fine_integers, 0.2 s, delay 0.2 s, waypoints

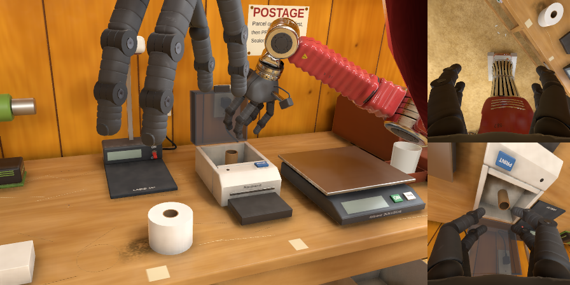R 579 -493 947, 35 -10 -93, 36 93 3, 46, tips 18 -31 147, 18 31 147, -18 31 147, -18 -31 147. L 431 64 1164, 0 0 -100, 0 -100 0, 126, tips 18 74 147, 18 -74 147, -18 -74 147, -18 74 147. Camera 282 330 1243, 39 -85 -36, -90 -43 3
57919,-49263,94650,5160,27260,-536,4566,1842,-3074,14683,1842,3093,14665,-1842,3092,14665,-1842,-3097,14665,43099,6415,116386,31411,7,-3,12610,1842,7401,14657,1842,-7408,14653,-1842,-7409,14653,-1842,7408,14653

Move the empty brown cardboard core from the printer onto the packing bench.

61264,-48535,92698,6716,28046,-883,4554,1842,-3074,14687,1842,3100,14594,-1842,3100,14594,-1842,-3104,14593,42945,6901,116441,31417,15,-13,12610,1843,7401,14657,1842,-7408,14653,-1842,-7408,14653,-1842,7409,14653
